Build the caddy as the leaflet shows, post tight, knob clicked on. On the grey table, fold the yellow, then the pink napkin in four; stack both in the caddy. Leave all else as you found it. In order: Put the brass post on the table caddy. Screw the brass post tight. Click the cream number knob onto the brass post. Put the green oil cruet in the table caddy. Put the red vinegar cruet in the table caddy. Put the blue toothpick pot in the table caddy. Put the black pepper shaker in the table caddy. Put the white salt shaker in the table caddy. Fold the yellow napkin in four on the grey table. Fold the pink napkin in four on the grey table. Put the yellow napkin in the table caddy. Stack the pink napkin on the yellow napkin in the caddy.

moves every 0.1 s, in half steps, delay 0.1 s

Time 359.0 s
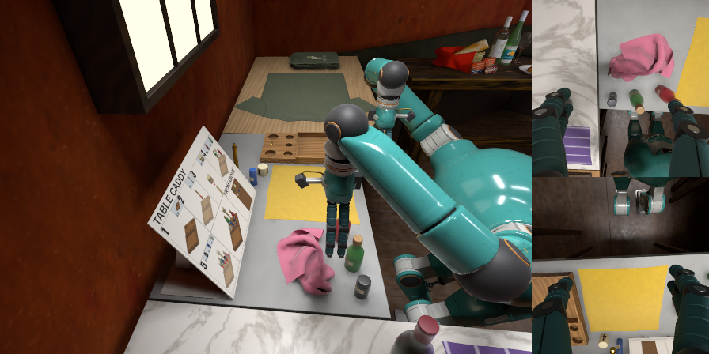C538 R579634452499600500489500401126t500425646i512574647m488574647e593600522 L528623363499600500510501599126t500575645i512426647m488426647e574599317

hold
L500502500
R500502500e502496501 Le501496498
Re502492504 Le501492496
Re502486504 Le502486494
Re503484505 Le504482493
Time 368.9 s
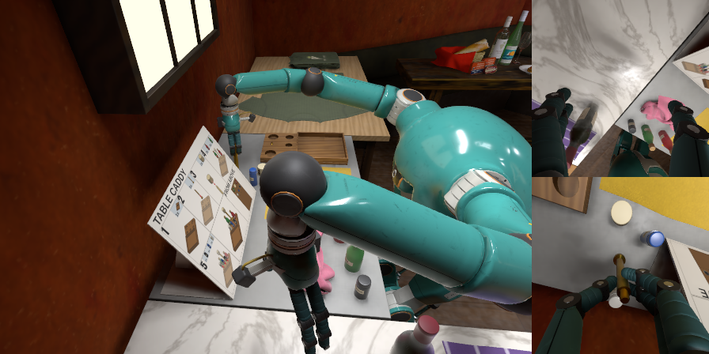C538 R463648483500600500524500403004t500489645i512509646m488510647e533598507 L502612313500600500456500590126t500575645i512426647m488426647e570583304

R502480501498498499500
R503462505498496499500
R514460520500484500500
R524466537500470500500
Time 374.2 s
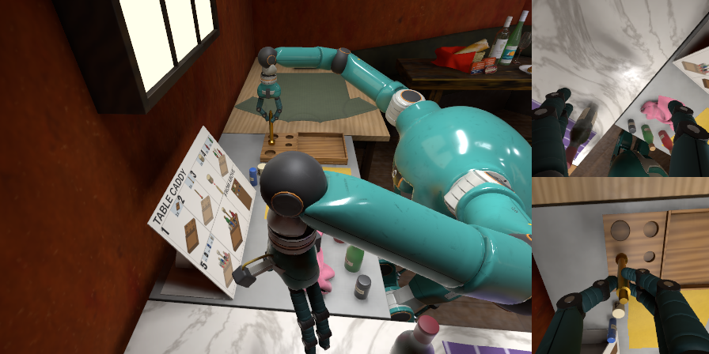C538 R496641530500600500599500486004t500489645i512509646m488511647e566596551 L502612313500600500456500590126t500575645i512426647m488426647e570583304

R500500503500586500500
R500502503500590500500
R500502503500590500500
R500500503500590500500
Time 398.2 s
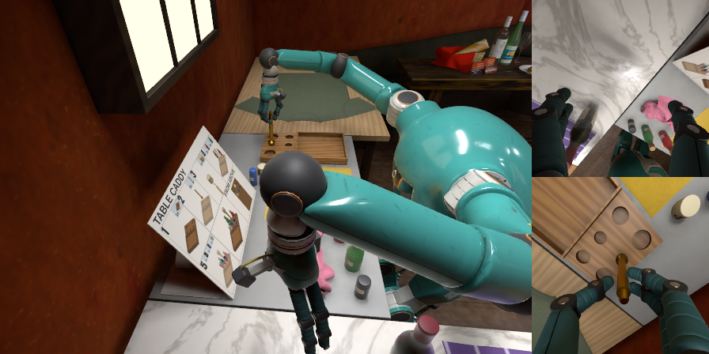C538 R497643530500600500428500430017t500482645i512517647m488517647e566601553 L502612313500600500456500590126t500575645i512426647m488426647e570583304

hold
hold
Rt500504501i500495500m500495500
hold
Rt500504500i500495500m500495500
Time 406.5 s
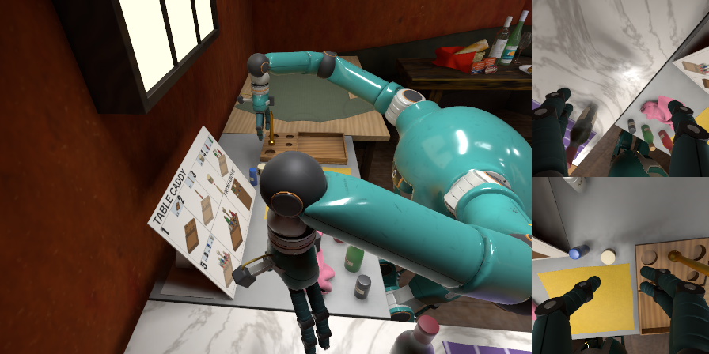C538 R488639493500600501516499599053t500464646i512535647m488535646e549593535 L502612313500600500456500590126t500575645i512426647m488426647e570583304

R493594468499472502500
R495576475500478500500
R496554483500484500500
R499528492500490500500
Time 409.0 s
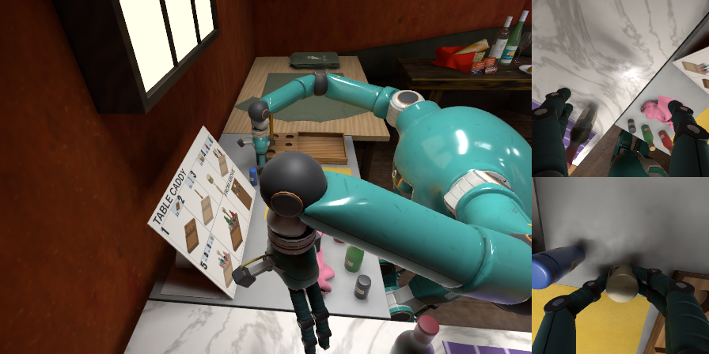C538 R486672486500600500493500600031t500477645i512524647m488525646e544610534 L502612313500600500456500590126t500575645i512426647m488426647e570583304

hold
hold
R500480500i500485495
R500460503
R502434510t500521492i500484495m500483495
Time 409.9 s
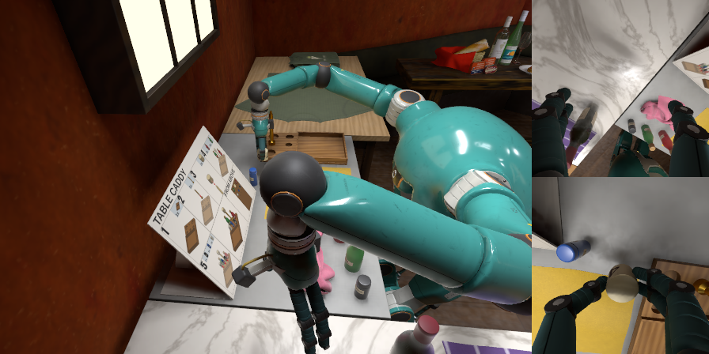C538 R487654489499600500494500600031t500477645i512524646m488525646e546601535 L502612313500600500456500590126t500575645i512426647m488426647e570583304

R506400527
R506400527
R506404529503500500500e509460492
R507420541t500522491i500483494m500482494e518460500
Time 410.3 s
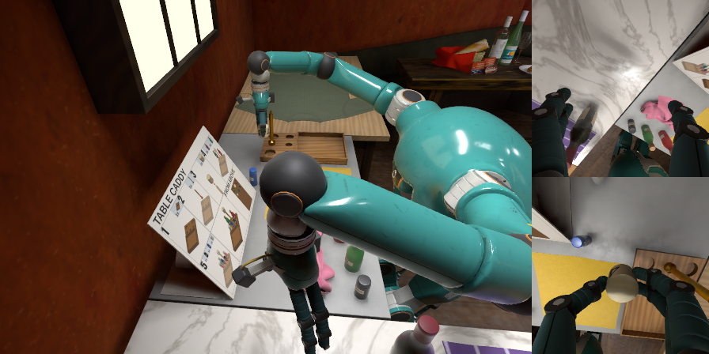C538 R488632495500600500494500600031t500477645i512524646m488525646e549594535 L502612313500600500456500590126t500575645i512426647m488426647e570583304

R512442556e528466514
R517470578t500523491i500482494m500481494e538480530
R519494594
R520510596
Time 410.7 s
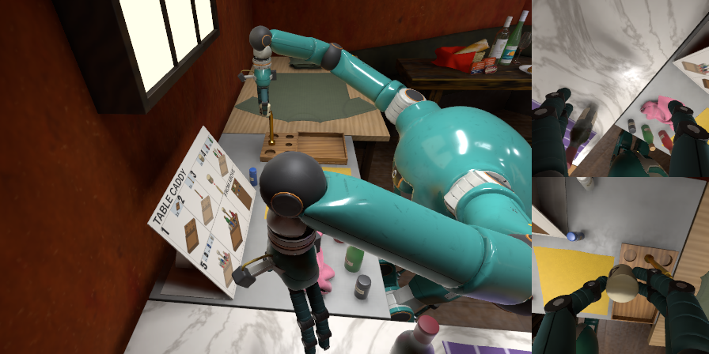C538 R492619510500600501494499600030t500477645i512523646m488525646e557587540 L502613313500600500456500590126t500575645i512426647m488426647e570583304

R519516588
R515518568503500500500
R509514548
R503508524
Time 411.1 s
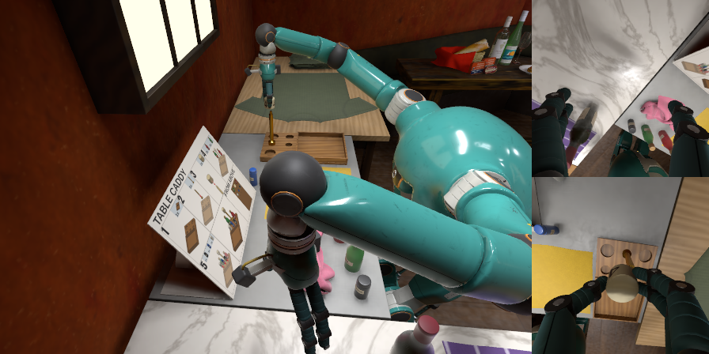C538 R495622526500600501494499600030t500477645i512523646m488525646e562589546 L502612313500600500456500590126t500575645i512426647m488426647e570583304

R501502508
hold
hold
hold
R500504500
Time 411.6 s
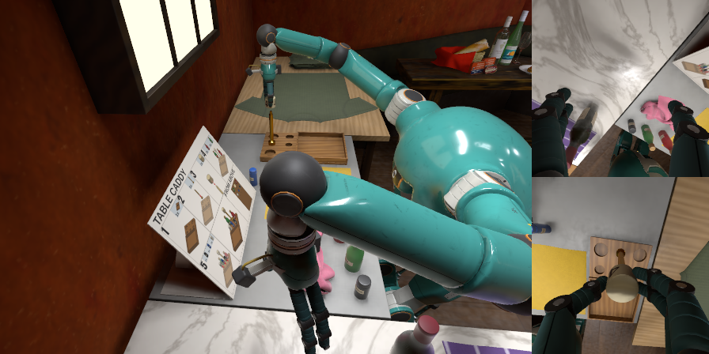C538 R496623529500600502494498600030t500477645i512523646m488525646e563590547 L502612313500600500456500590126t500575645i512426647m488426647e570583304

R500510500
R500512500499500502500
R500512500
R500510500
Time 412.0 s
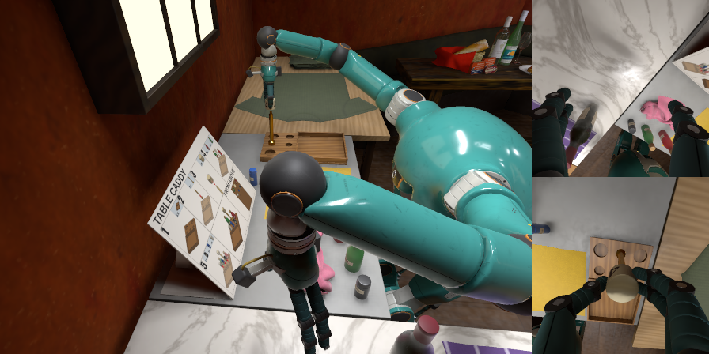C538 R496625529500600502494498600030t500477645i512523646m488525646e564590548 L502612313500600500456500590126t500575645i512426647m488426647e570583304

R500510500
R500512500
R500512500
R500510500
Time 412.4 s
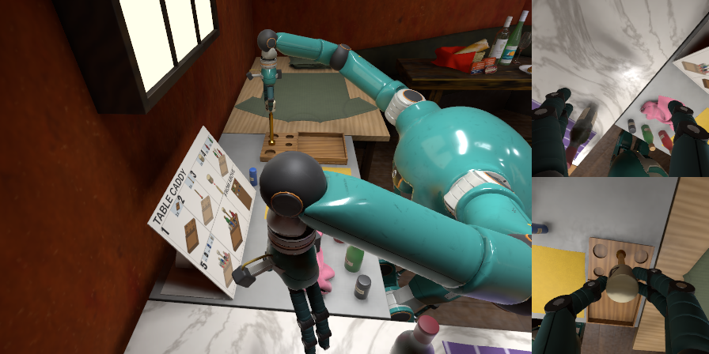C538 R496628529500600502494498600030t500477645i512523646m488525646e565591549 L502612313500600500456500590126t500575645i512426647m488426647e570583304

R500510500
R500510500
R500510500
R500510500
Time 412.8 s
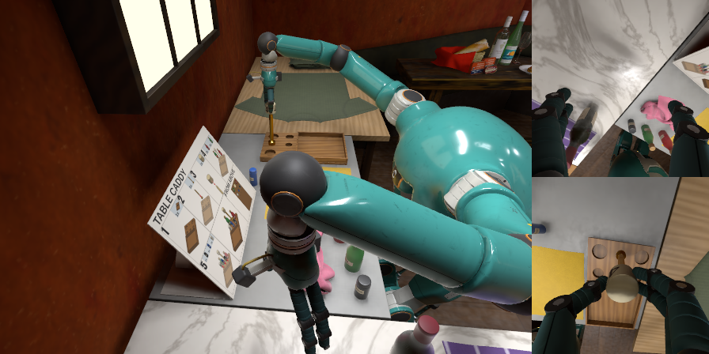C538 R496630529500600502494498600030t500477645i512523646m488525646e565592549 L502612313500600500456500590126t500575645i512426647m488426647e570583304

R500508500
R500504500
R500502500
hold
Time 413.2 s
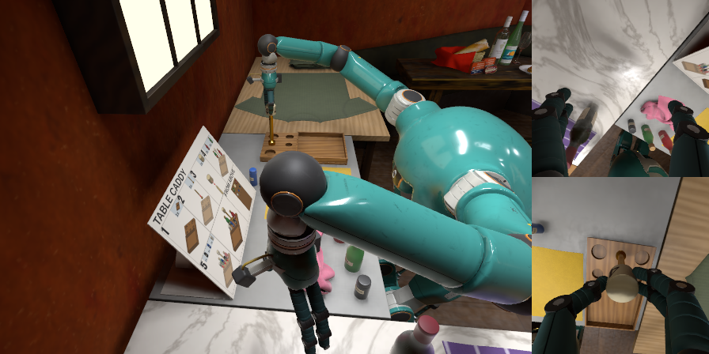C538 R496631529500600502494498600030t500477645i512523646m488525646e565593550 L502612313500600500456500590126t500575645i512426647m488426647e570583304

hold
R500502500
R500506500
R500512500
R500514500t500525490i500480493m500478492
R500516500t500526489i500479492m500477492
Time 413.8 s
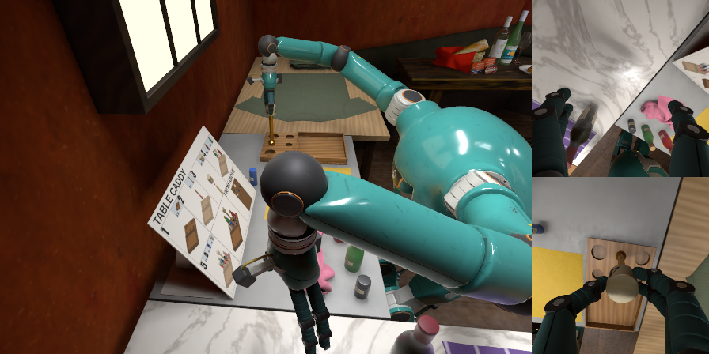C538 R496631529499600502494498600030t500477645i512523646m488525646e565593550 L502612313500600500456500590126t500575645i512426647m488426647e570583304

R500518500
R500518500
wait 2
R499512502
R499506502
R500502500
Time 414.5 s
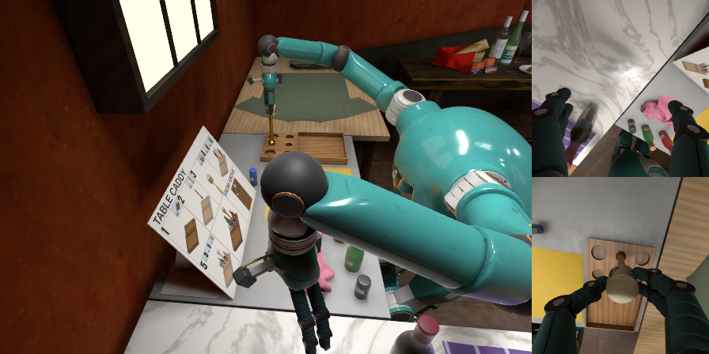C538 R496631529499600502494498600030t500477645i512523646m488525646e565593550 L502613313500600500456500590126t500575645i512426647m488426647e570583304

R500498500
R500496500
hold
R498496499
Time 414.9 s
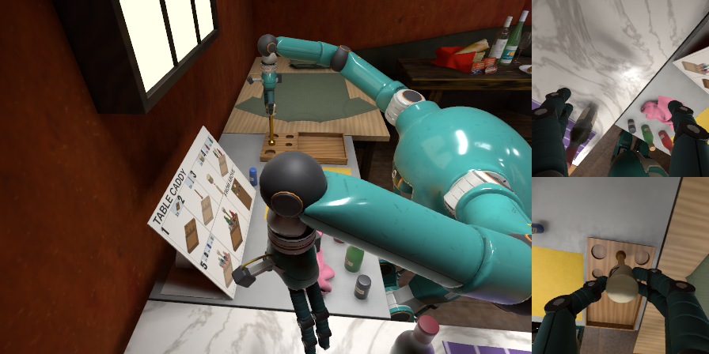C538 R496631529500600502494498600030t500477645i512523646m488525646e565593550 L502612313500600500456500590126t500575645i512426647m488426647e570583304

hold
hold
R500500500
R500498500
R500484500
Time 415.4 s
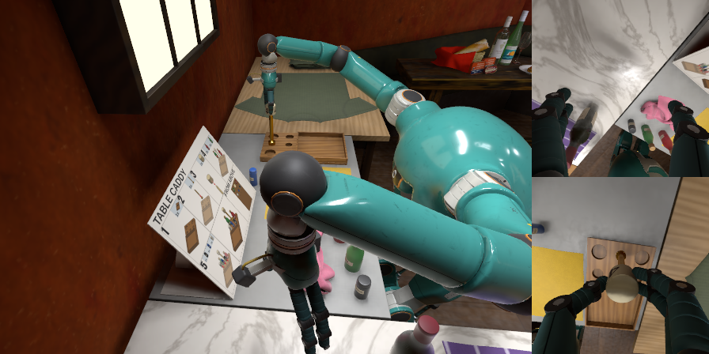C538 R496631529500600502494498600030t500477645i512523646m488525646e565593549 L502612313500600500456500590126t500575645i512426647m488426647e570583304

R500474500
hold
R500500500
hold
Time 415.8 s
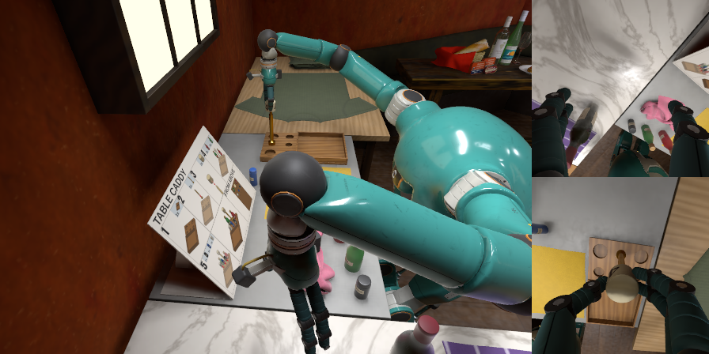C538 R496627529500600501494498600030t500477645i512523646m488525646e564592549 L502612313500600500456500590126t500575645i512426647m488426647e570583304

hold
hold
R500502500
R500506500
R500508500
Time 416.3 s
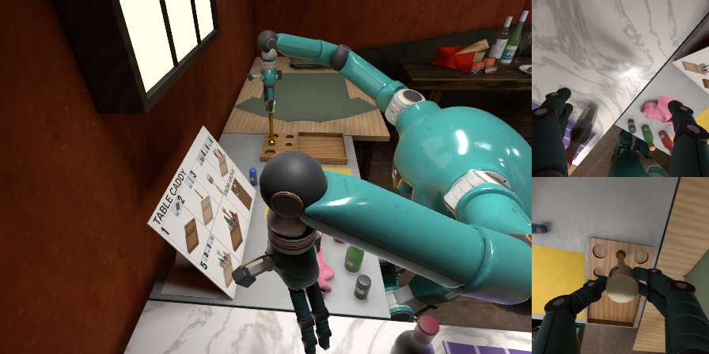C538 R496628529500600502494498600030t500477645i512523646m488525646e565592549 L502612313500600500456500590126t500575645i512426647m488426647e570583304

R500510500
R500512500
R500512500
R500510500
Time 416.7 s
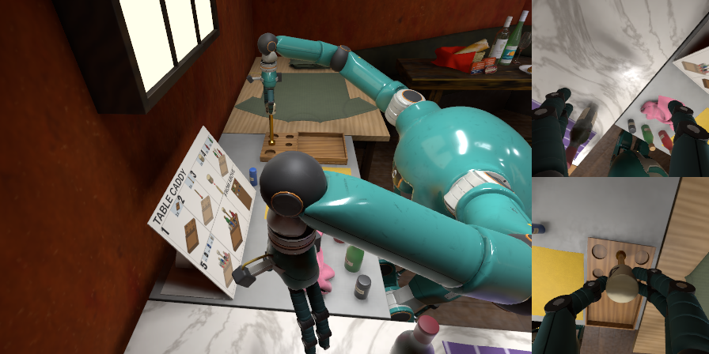C538 R496630529500600502494498600030t500477645i512523646m488525646e565593549 L502612313500600500456500590126t500575645i512426647m488426647e570583304

R500506500
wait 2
R500504500
R500510500
R499514502
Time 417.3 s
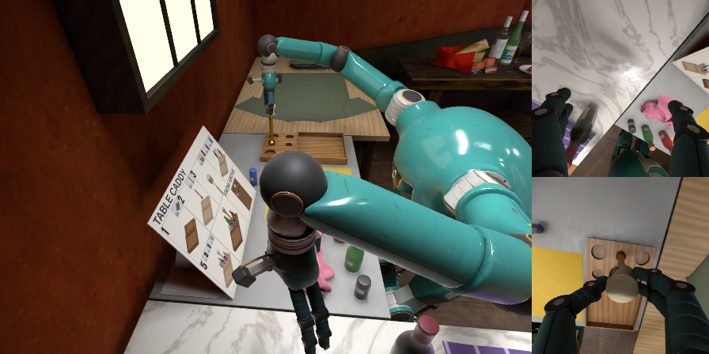C538 R496631529500600502494498600030t500477645i512523646m488525646e565593550 L502612313500600500456500590126t500575645i512426647m488426647e570583304

R499518502
R499522502
R499522502
R499522502t500527488i500480493m500479493
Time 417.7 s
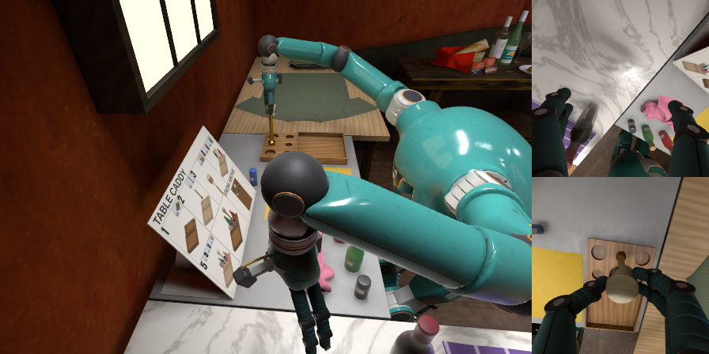C538 R496632529499600502494498600030t500477645i512523646m488525646e565593550 L502612313500600500456500590126t500575645i512426647m488426647e570583304

R499524502
hold
R499524502
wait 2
R499516502
R499508502
R499502502
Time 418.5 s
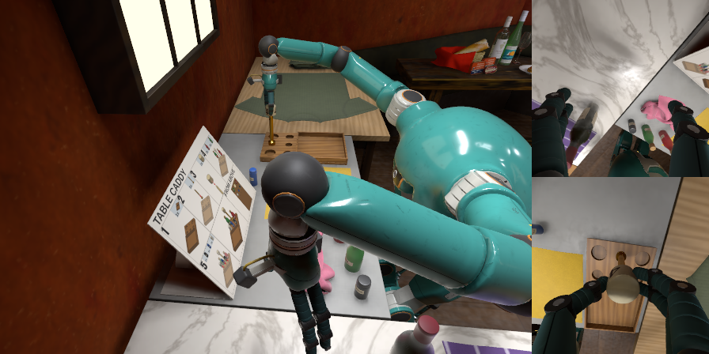C538 R496632529499600502494498600030t500478644i512524646m488526646e565594550 L502612313500600500456500590126t500575645i512426647m488426647e570583304

R499498502
R499496502
R499494502
hold
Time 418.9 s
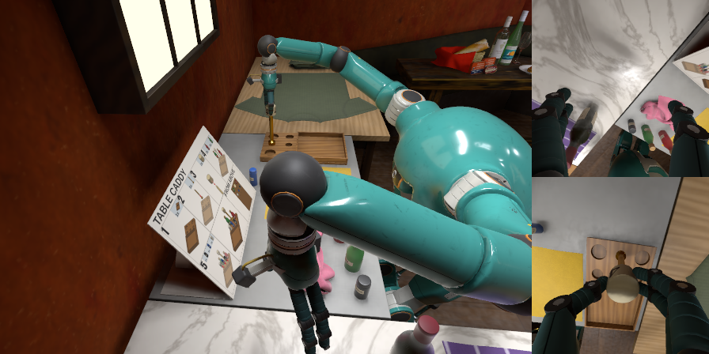C538 R496632530500600502494498600030t500477644i512524646m488526646e565593550 L502612313500600500456500590126t500575645i512426647m488426647e570583304

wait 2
R500496497t500514495i500489497m500489497
R501498496t500499500i500499500m500499500
Rt500498500i500501500m500501500
Rt500497500i500502500m500502500
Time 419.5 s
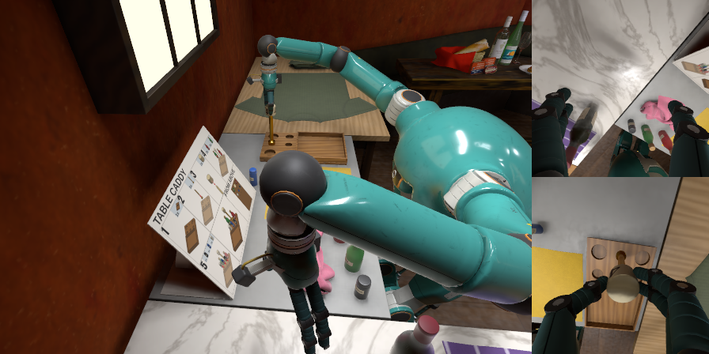C538 R496632530500600502494498600032t500477645i512525646m488527646e565593550 L502612313500600500456500590126t500575645i512426647m488426647e570583304

Rt500497500i500503500m500503500
Rt500494500i500505500m500505500
R500502500t500494501i500505500m500505500
Rt500495501
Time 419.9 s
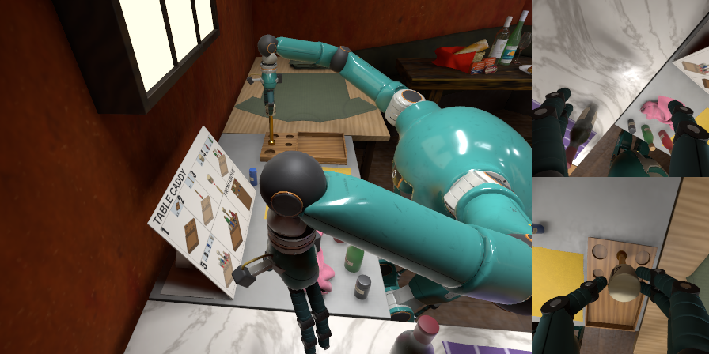C538 R496631529500600501494498600040t500472645i512529647m488531646e565593550 L502612313500600500456500590126t500575645i512426647m488426647e570583304

Ri500501500m500499500
hold
Rt500499500
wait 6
R500498500
R500488500
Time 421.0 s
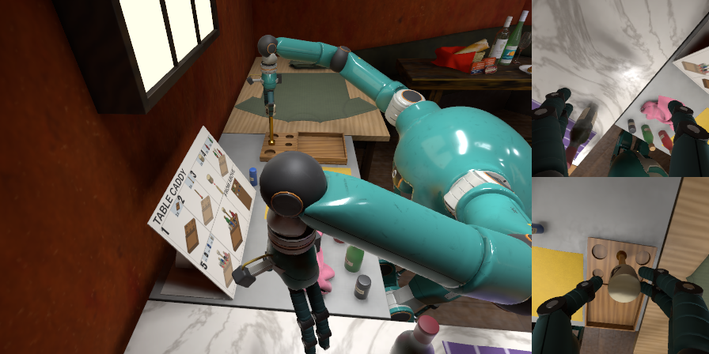C538 R496631529500600502494498600048t500467646i512532647m488532646e565593550 L502612313500600500456500590126t500575645i512426647m488426647e570583304

R501476496t500496500i500504500m500504500
R505456485500498500500t500494500i500506500m500506500
R511440469500494500500
R520432446500490500500e490470481
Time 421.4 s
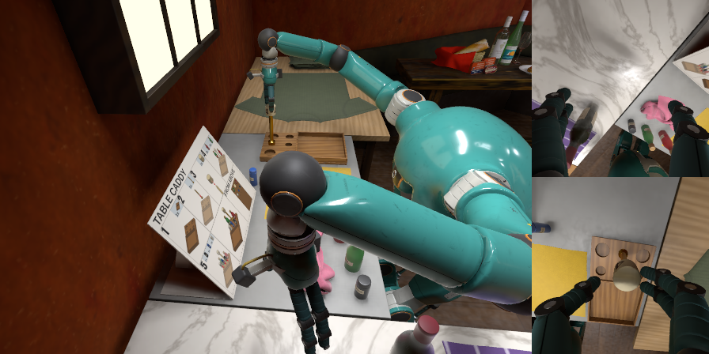C538 R497624527499600501493499600055t500463646i512536647m488536646e564592549 L502612313500600500456500590126t500575645i512426647m488426647e570583304

R527434426501488498500e493456475
R531440416501488498500e497450473
R529450411500488500500e492460472
R532466408498488499500e488472474
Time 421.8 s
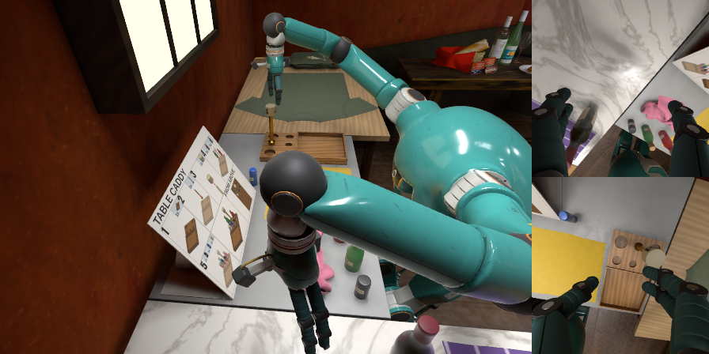C538 R502611511499600502484498599059t500461646i512538647m488537646e563583544 L502612313500600500456500590126t500575645i512426647m488426647e570583304

R534480403498488499500e484480473
R537490400500488500500e482482471
R535498398500486500500e478484468
R535500398498486499500e476484463
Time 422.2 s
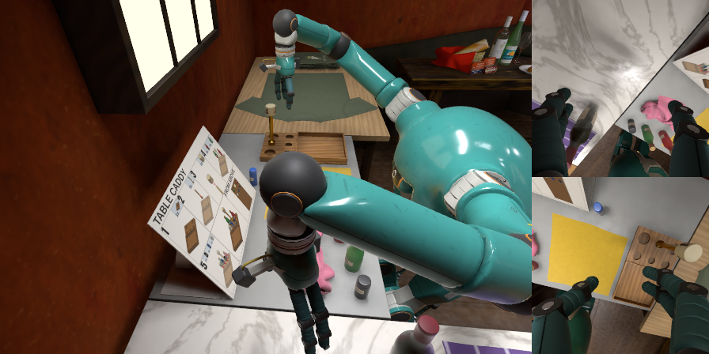C538 R510607490499600502475498597059t500461646i512538647m488537646e559578538 L502612313500600500456500590126t500575645i512426647m488426647e570583304

R537500397498488499500e474482456
R537500397498488499500e474482451
R537500397498488499500e472480444
R535500395498488499500
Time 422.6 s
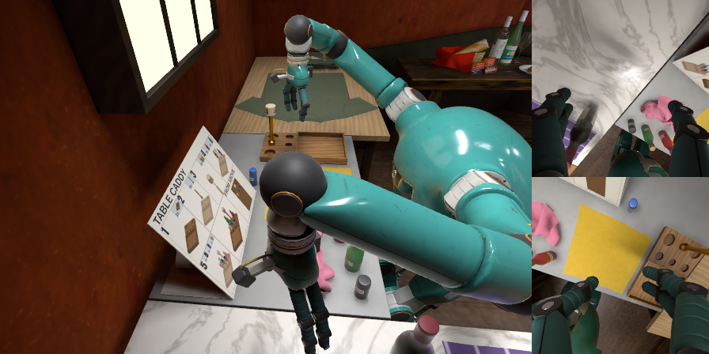C538 R517607467499600502466498594059t500461646i512538647m488537646e554574528 L502613313500600500456500590126t500575645i512426647m488426647e570583304

R537500397498488499500
R537500397497488500500
R537500397497486500500
R534502397498486499500
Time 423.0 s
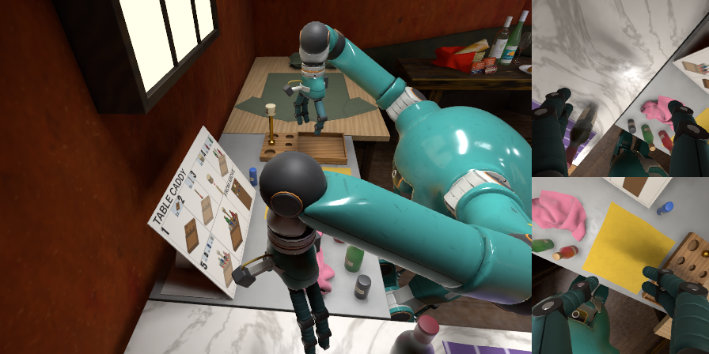C538 R525607444499600501457499590059t500461646i512538647m488537646e548570514 L502612313500600500456500590126t500575645i512426647m488426647e570583304

R535506398500488500500e488482416
R535516401500488500500e491486418
R534528405498488499500
R530542410498488499500
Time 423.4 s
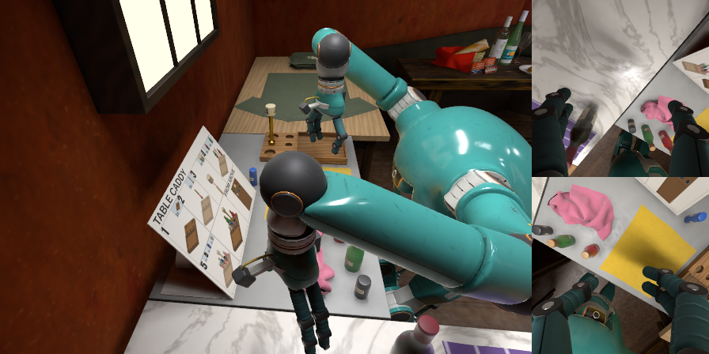C538 R533609422500600501449499586059t500461646i512538647m488537646e545567496 L502612313500600500456500590126t500575645i512426647m488426647e570583304

R529554411497488500500
R529560414499488502500
R529562414500488500500
R529562414498488499500
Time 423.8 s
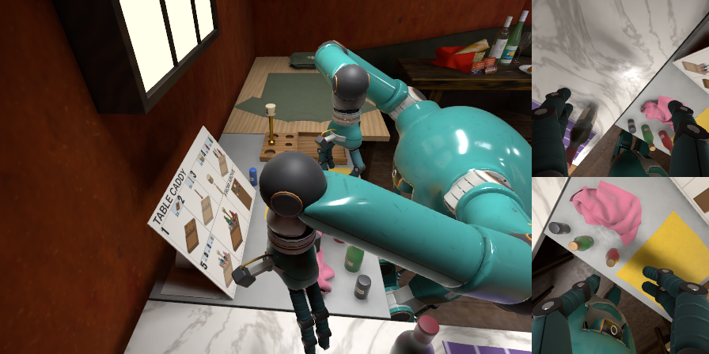C538 R539621403499600501441499581059t500461646i512538647m488537646e542570479 L502612313500600500456500590126t500575645i512426647m488426647e570583304

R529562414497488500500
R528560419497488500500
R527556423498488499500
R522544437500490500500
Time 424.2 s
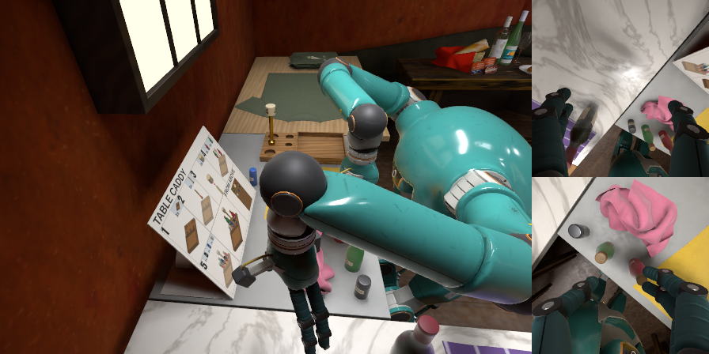C538 R545634385500600501434500575059t500461646i512538647m488537646e542577461 L502612313500600500456500590126t500575645i512426647m488426647e570583304

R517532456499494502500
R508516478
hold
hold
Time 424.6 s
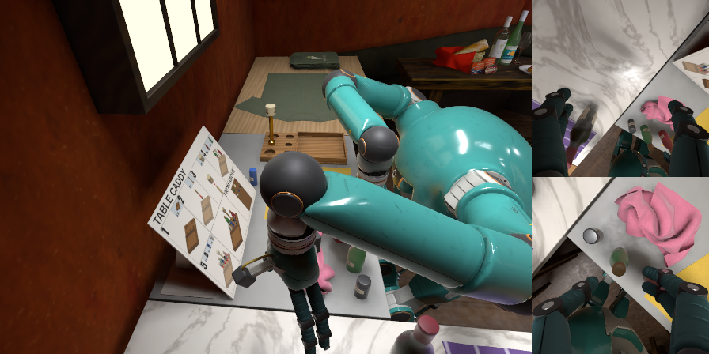C538 R548640376500600500431500572059t500461646i512538647m488537646e544582451 L502612313500600500456500590126t500575645i512426647m488426647e570583304

hold
hold
R514502483500498500500
R532506467
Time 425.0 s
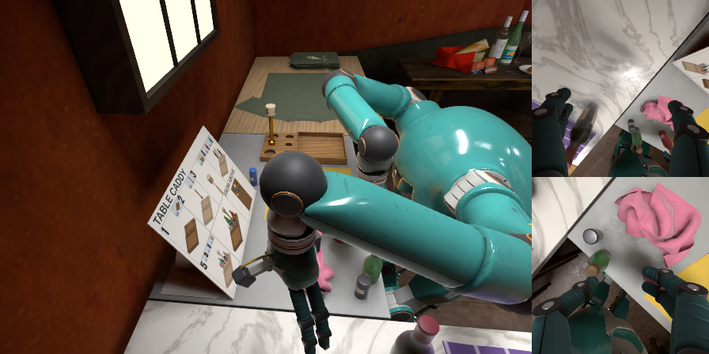C538 R548640376500600500431500572059t500461646i512538647m488537646e544581451 L502612313500600500456500590126t500575645i512426647m488426647e570583304

R538506459
R534506464
R521504479
hold
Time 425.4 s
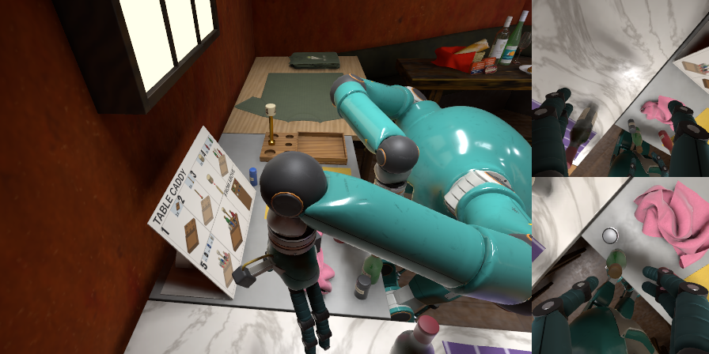C538 R555641368500600500430499572059t500461646i512538647m488537646e548582443 L502612313500600500456500590126t500575645i512426647m488426647e570583304

R501500498
hold
R501502498t500501500
R501518498t500505499i500497500m500497500
R503538497t500502500m500498500
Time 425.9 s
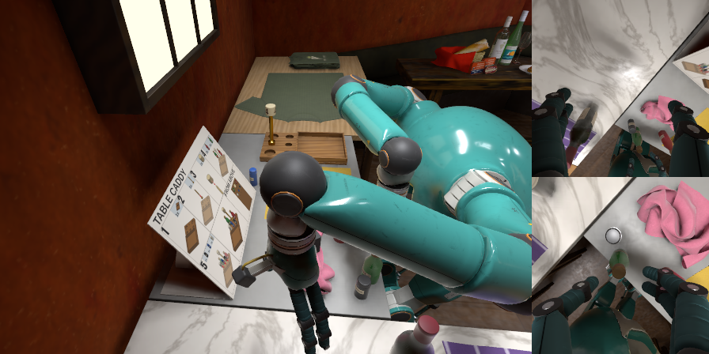C538 R556642368500600500430500572058t500462646i512538647m488537646e549583442 L502612313500600500456500590126t500575645i512426647m488426647e570583304

R501552496t500506500i500495500m500495500
R501558496t500499500i500499500m500499500
R501560498498502499500t500499500e491524498
R502560501
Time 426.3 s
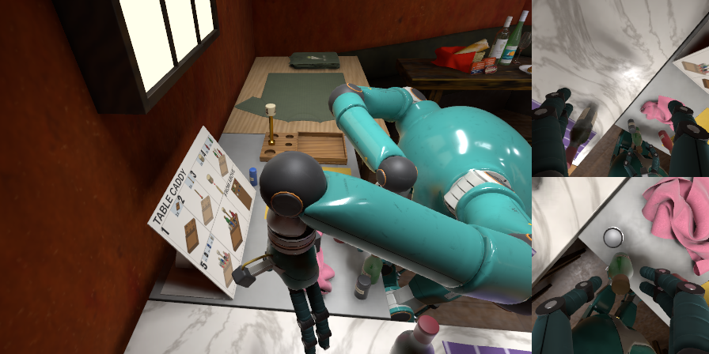C538 R556653367500600500430500572052t500465645i512534647m488534646e547588441 L502612313500600500456500590126t500575645i512426647m488426647e570583304

R500554500500500500500
R500546500
R500526500
hold
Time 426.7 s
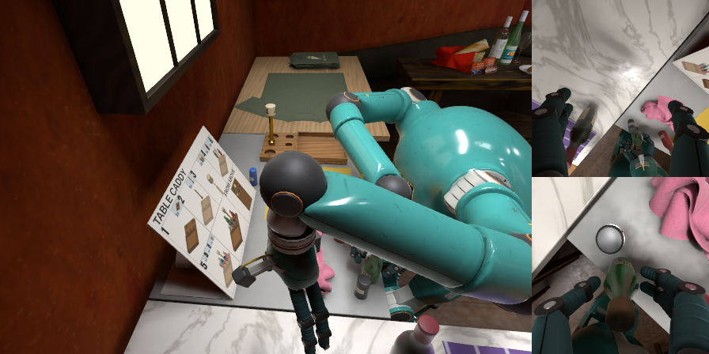C538 R556664367500600500431500572053t500464645i512535647m488535646e546593440 L502612313500600500456500590126t500575645i512426647m488426647e570583304

hold
Rt500504500i500496500m500496500
Rt500505500i500495500m500495500
Rt500505500i500495500m500495500
Rt500505500i500495500m500495500
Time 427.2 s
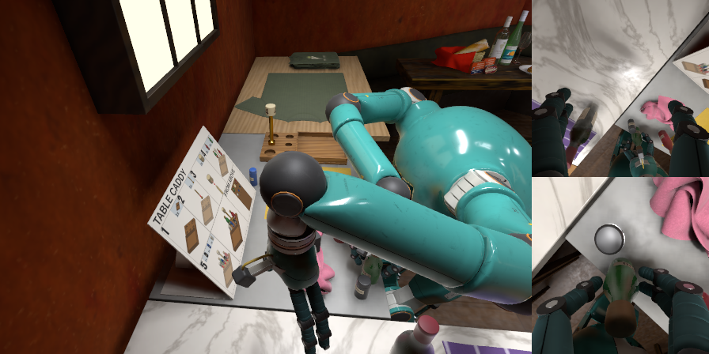C538 R556664367500600500431500572046t500468645i512531647m488531646e545594440 L502612313500600500456500590126t500575645i512426647m488426647e570583304

Rt500505500i500495500m500495500
Rt500505500i500495500m500495500
Rt500499500i500495500m500499500
Rt500501500i500499500
Rt500508498i500496499m500495499
Rt500514496i500492498m500491498
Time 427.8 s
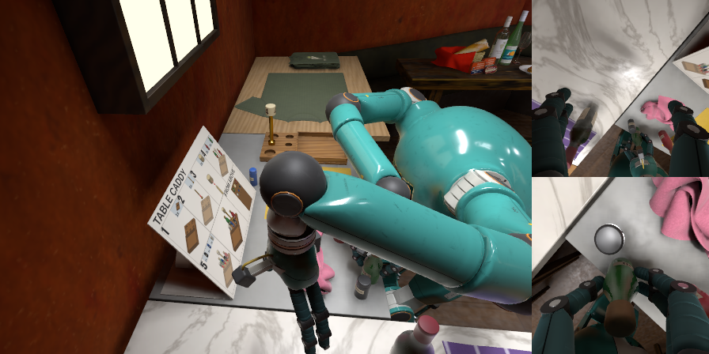C538 R556664367500600500431500572039t500471646i512526647m488528647e545594440 L502612313500600500456500590126t500575645i512426647m488426647e570583304

Rt500512497
Rt500511497i500491498m500490498
Rt500511497
hold
Rt500512497
R500496500i500491497m500490497
R499482502t500513496
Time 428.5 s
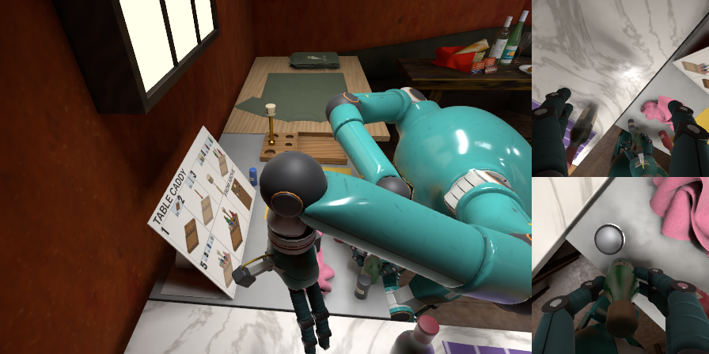C538 R556664367500600500431500572036t500473645i512526647m488527647e545594440 L502612313500600500456500590126t500575645i512426647m488426647e570583304

R492468506i500490497m500489497
R469466529t500514496
R444472552t500515496i500489497m500488497
R428476567t500516495e465486571
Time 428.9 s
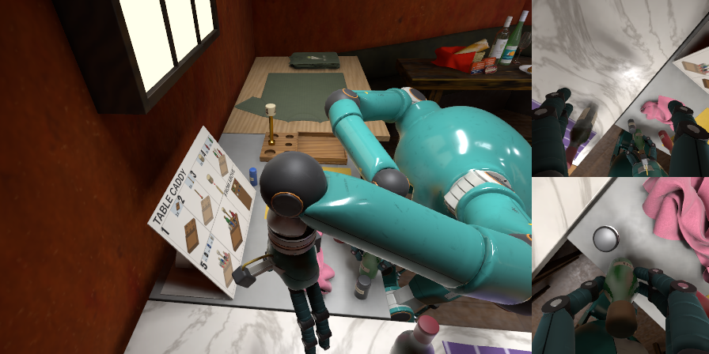C538 R552659371500600500431500572036t500473645i512525646m488527646e542591447 L502612313500600500456500590126t500575645i512426647m488426647e570583304

R424480572e470482574
R424480572m500487497e473488574
R424480572
R426482573
